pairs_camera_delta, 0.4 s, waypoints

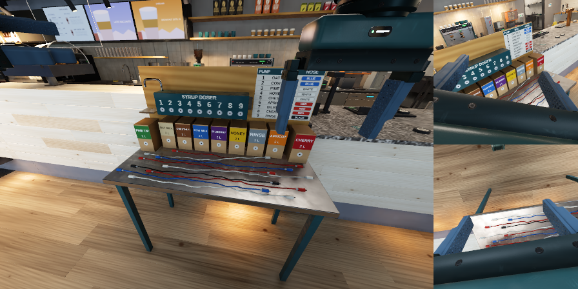R 156 -26 210, 0 87 50, -99 -6 10, 110. L -292 -188 263, 70 -35 62, 65 67 -36, 110. Base. Head 7 30. Camera 1324, 0 -87 -50

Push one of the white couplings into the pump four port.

R: position x=+0 y=+0 z=+0 | L: position x=-12 y=+108 z=+53 rotation rx=+8.7 ry=-11.3 rz=+36.3
